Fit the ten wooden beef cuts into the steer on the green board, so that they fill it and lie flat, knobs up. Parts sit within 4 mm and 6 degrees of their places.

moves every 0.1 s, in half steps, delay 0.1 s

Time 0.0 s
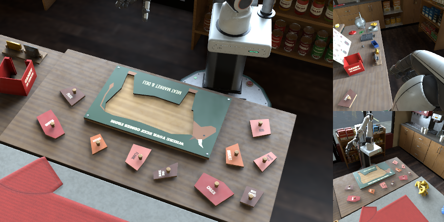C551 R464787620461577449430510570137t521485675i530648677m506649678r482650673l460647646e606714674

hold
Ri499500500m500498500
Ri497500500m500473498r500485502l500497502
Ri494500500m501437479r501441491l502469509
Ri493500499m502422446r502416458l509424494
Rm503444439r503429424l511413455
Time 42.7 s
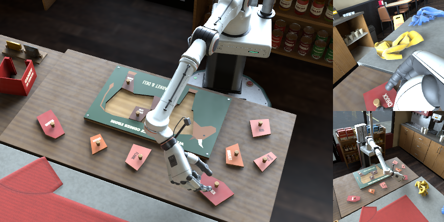C551 R541858458574567494492501400022t522536677i522597678m509561605r486557594l470555585e540796584

R526520501i500495500
R514514502t500504500i500494500
R506506502t500504500i500494500
Rt499504500i500494500
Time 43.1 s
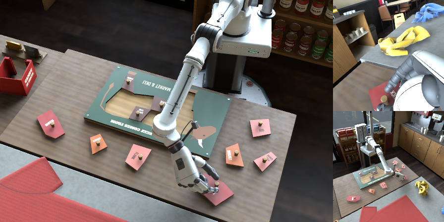C551 R547863458574567494492501400015t522541677i522592678m509561605r486557594l470555585e542792583

R502498501t499504500i500494500
Rt499505500i500494500
Rt500505500i500494500
Rt500505500i501494500
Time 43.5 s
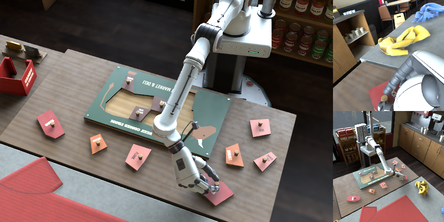C551 R547863457574567494492501400006t521546677i522584679m509561605r486557594l470555585e542792583

Rt501503499i501496499
Rt501508497i502491496m500500497r500500497l500501497
R500494503t501514495i502486494m500500495r500500496l501500496
R500474503t501516495i502485495r500500496l501501496
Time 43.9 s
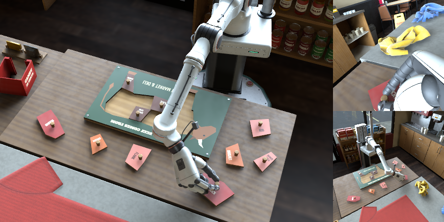C551 R547864457574567494492501400003t521547677i523582679m509562605r486557593l470555584e542792583

R500450503498502499500m500500495r500500496l501501496
R497438510499508502500m500500496r500500496l501501496
R493442518499516502500m500500496r500500496
R491454526500524500500t502515496m500500496r499501496l500501497
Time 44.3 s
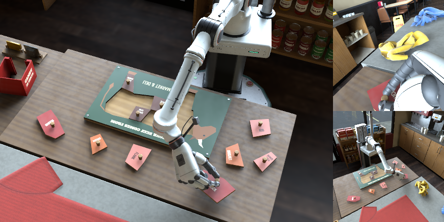C551 R547856458574567492489500401002t521548676i523581678m509562598r486557587l470557579e543782584

R489470532502528501500m500500496r499501496l500501497
R486482538502532501500m500500496r499501496l500501497
R486490541500534500500m500500496r500501497l500501497
R488496542502536501500
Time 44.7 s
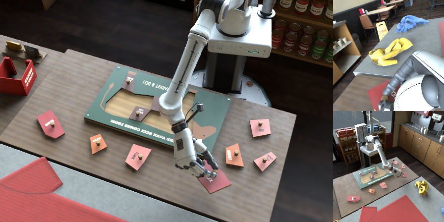C551 R544848464571567476468500405002t521548676i523581678m509562594r486557583l470558575e546758592

R488498539502536501500m500501497r500502498l500501498
R489498538502536501500
R487500537502534501500
R490500533502530501500m500501499r499502499
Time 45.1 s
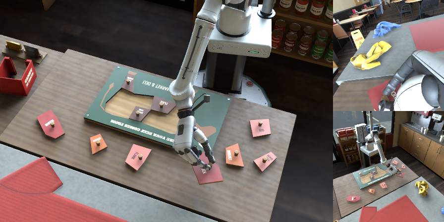C551 R540848471561567457443500418003t521548676i523581678m509563590r486559580l469559572e551744599

R490500531500528500500
R492500528500526500500
R493500523500524500500
R493498520502522501500
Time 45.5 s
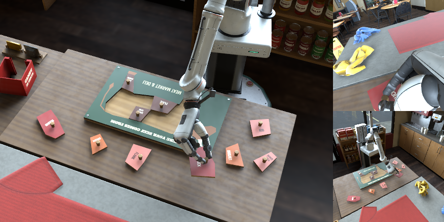C551 R537848478550567445426500433003t521548676i523581678m509564589r485561579l469559572e556736604

R493498520502522501500
R493498520499522502500
R493498520499520502500
R492498519499522502500
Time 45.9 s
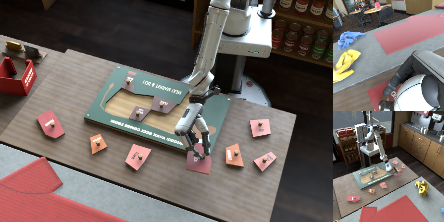C551 R535848482540567438416500446003t521548676i523581678m509564589r485561579l469559572e560732607

R492496519500522500500
R492498519500522500500
R492496519499524502500
R492498522500524503500
